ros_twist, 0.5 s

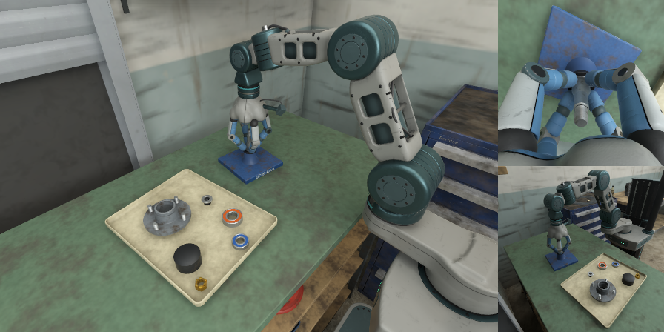R 649 -15 73, 0 0 -100, 50 87 0, 21, tips 0 -20 155, 20 0 156, 0 20 156, -20 0 156. Base. Camera 156 502 525, 56 -58 -60, -73 -68 -2

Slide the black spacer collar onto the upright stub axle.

twist: {linear: {x: 0.000, y: 0.000, z: 0.018}, angular: {x: 0.00, y: 0.00, z: 0.00}}
gripper: {position: 0.034}
thumb: {thumb_x: 0.000, thumb_y: -0.020, thumb_z: 0.009}
index: {index_x: 0.032, index_y: 0.000, index_z: 0.015}
middle: {middle_x: 0.000, middle_y: 0.035, middle_z: 0.016}
ring: {ring_x: -0.032, ring_y: 0.000, ring_z: 0.014}
cmd_vel: {linear: {x: 0.000, y: 0.000}, angular: {z: 0.000}}
